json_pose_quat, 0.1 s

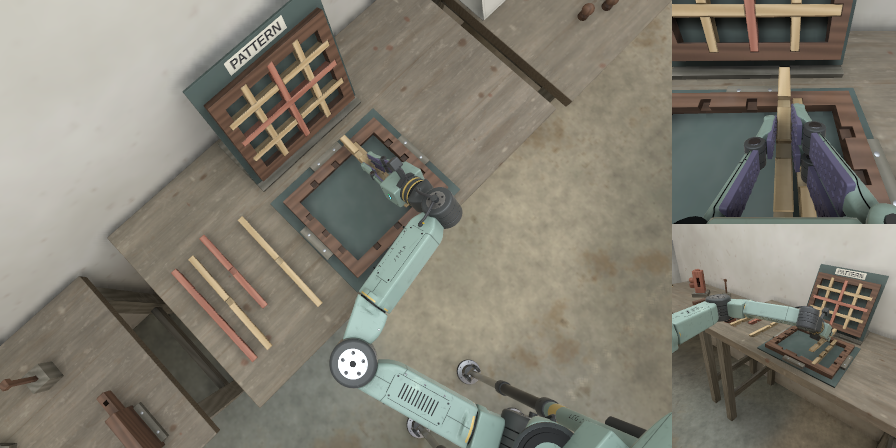R 856 -228 83, 80 -2 -60, -2 -100 0, 15. Base. Camera 655 91 1162, 14 -14 -98, -70 -72 0
{"arm": {"position": [0.856, -0.228, 0.083], "rotation": [0.007, 0.893, -0.008, 0.450], "gripper": 0.015}, "base": [0.000, 0.000, 0.000]}

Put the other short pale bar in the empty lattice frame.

{"arm": {"position": [0.846, -0.174, 0.081], "rotation": [0.000, 0.895, -0.004, 0.446], "gripper": 0.000}}
